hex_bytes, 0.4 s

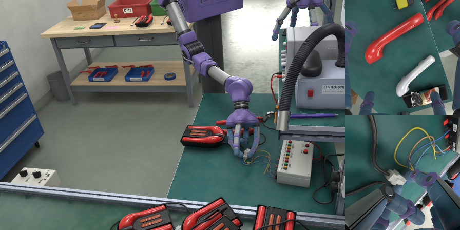R 173 905 1087, -7 73 -68, -37 -65 -66, 56, tips 0 35 123, 20 0 183, 0 110 179, -13 1 179. L 446 503 1292, 0 100 0, -100 0 -6, 195, tips 0 110 179, 110 0 179, 0 -110 179, -110 0 179. Camera 926, -7 53 84, 99 13 0

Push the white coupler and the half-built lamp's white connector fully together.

7F37FC7F17D7786893B6B80080080080C80280E800800800800800800800800800800800800000800800800800800800800800800800800800
